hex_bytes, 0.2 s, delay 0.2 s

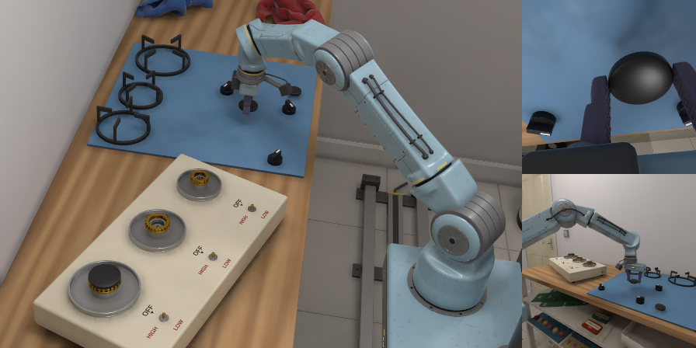R 77 1187 1678, -2 100 0, 11 0 99, 48. Base. Camera 1252, 6 64 77, 100 -9 0

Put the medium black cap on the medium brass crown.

8865DA752800800800654800800800
